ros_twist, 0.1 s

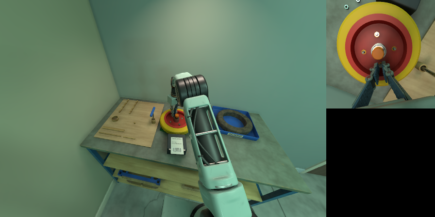R 638 188 990, 1 0 -100, -66 75 -1, 12. Base. Camera 3 151 1594, 74 14 -65, 19 -98 0

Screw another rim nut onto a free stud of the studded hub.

twist: {linear: {x: 0.000, y: 0.000, z: 0.000}, angular: {x: 0.02, y: 0.02, z: -1.02}}
gripper: {position: 0.000}
cmd_vel: {linear: {x: 0.000, y: 0.000}, angular: {z: 0.00}}
